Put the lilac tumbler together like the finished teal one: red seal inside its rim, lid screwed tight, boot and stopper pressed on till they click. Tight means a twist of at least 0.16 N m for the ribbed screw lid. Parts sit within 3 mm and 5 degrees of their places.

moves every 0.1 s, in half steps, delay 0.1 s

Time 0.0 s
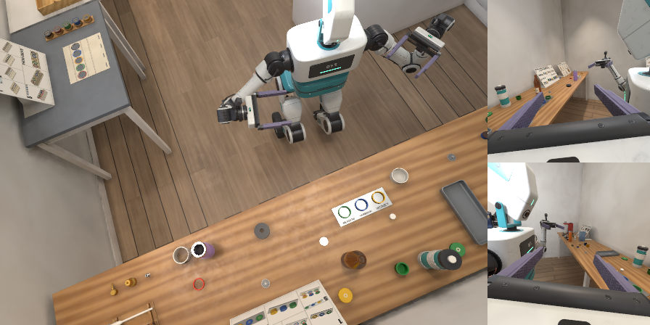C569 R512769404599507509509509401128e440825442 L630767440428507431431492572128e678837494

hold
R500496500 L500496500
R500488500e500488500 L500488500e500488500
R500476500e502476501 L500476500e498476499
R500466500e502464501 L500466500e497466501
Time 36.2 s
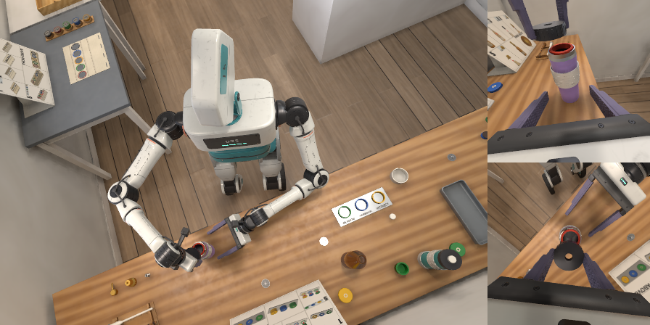C569 R406797258500600500585500447070e355744312 L421827271421550464459500591104e536802337

L488506493
L477514488
L467522485
L462526482
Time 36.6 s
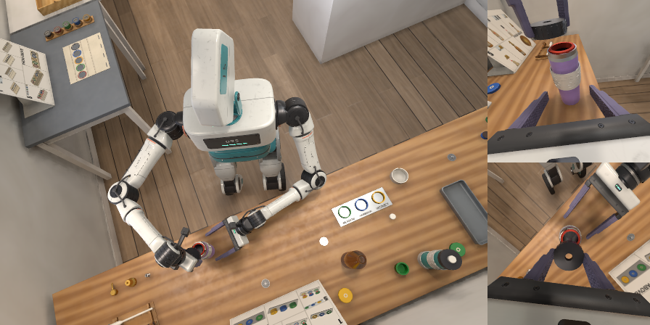C569 R406797258500600500585500447070e355744312 L418829269421550465459500591104e534802336

L458526480
L460524481498500499484
L469520486
L478516489500498500500
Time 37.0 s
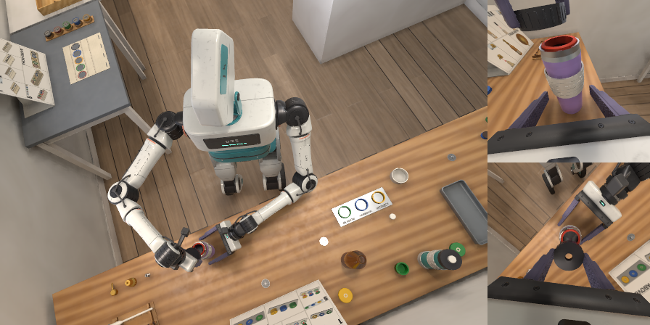C569 R406797258500600500585500447070e355744312 L409835265421550465459500591104e524802333

L488508493
hold
hold
L500500500500500500460
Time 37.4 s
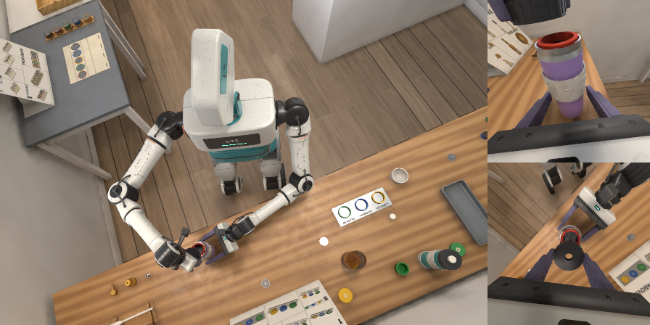C569 R406797258500600500585500447070e355744312 L407836264421550464458500591088e521802333

L500502500500500500460
L500500500500500500460
L500500500500500500490
L500500500500500500490
L500500500500500500490
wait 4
R507504511
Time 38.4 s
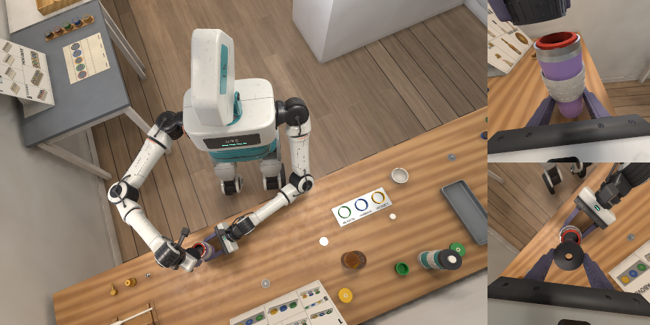C569 R406797258500600500585500447070e355744312 L407836264421550464458500591063e521802333

R514508523
R517512526
R516512528
R514514523
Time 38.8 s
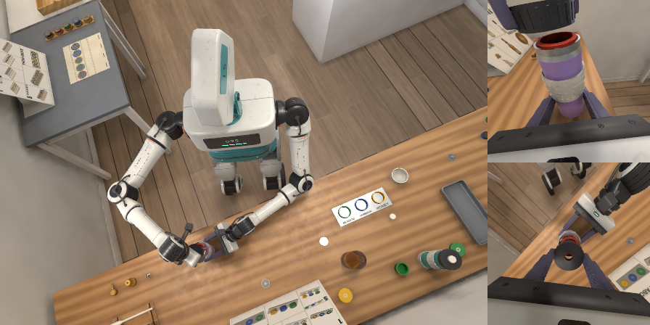C569 R409799263500600499584500447070e354745313 L407836264421550464458500591063e521802333

R510512515501500498500
R505514508
R502516501
R500516500
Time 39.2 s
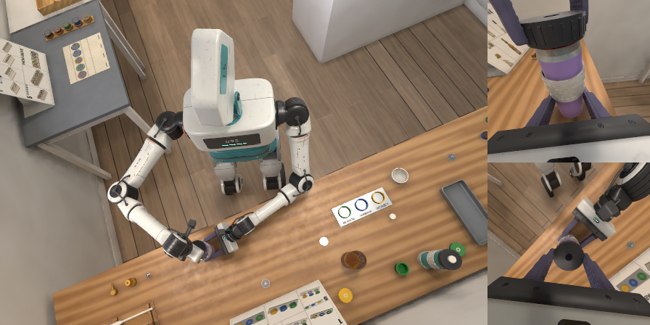C569 R410802266500600500584500447070e353747313 L407836264421550464458500591063e521802333

R500514500500504500500
R500510500500524500500
R500510500500548500500
R500510500500576500500
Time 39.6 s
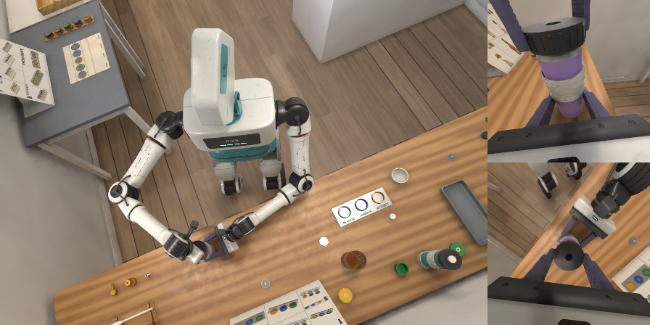C569 R410803266500600500577500436070e354747313 L407836264421550464458500591063e521802333

R500510500500598500500
R500510500500608500500
R500510500498610499500
R501510498498612499500
